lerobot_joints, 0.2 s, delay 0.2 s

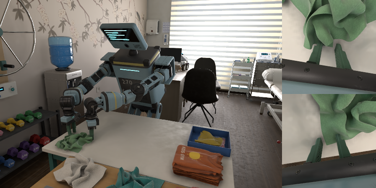R joints 91 5 -53 40 53 -91 -70, 650 -132 814, -3 5 -100, 99 11 -3, 32. L joints 94 -8 -63 32 54 -86 -8, 635 14 815, 2 -2 -100, -69 -73 0, 30. Torso joints 422. Base. Camera 1487 793 1420, -85 -44 -28, -47 88 2
{"right_j1.pos": 91.0, "right_j2.pos": 5.1, "right_j3.pos": -53.4, "right_j4.pos": 39.7, "right_j5.pos": 52.5, "right_j6.pos": -91.4, "right_j7.pos": -70.0, "right_grip.pos": 29, "left_j1.pos": 94.4, "left_j2.pos": -8.2, "left_j3.pos": -62.8, "left_j4.pos": 32.0, "left_j5.pos": 54.3, "left_j6.pos": -85.9, "left_j7.pos": -7.5, "left_grip.pos": 27, "t1.pos": 422.5, "forward.pos": 0.0, "left.pos": 0.0, "turn_left.pos": 0.0}

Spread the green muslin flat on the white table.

{"right_j1.pos": 91.2, "right_j2.pos": 3.9, "right_j3.pos": -53.8, "right_j4.pos": 36.7, "right_j5.pos": 52.0, "right_j6.pos": -90.0, "right_j7.pos": -71.1, "right_grip.pos": 30, "left_j1.pos": 94.8, "left_j2.pos": -10.0, "left_j3.pos": -62.7, "left_j4.pos": 27.6, "left_j5.pos": 54.2, "left_j6.pos": -84.1, "left_j7.pos": -9.4, "left_grip.pos": 27, "t1.pos": 422.2, "forward.pos": 0.0, "left.pos": 0.1, "turn_left.pos": 0.0}
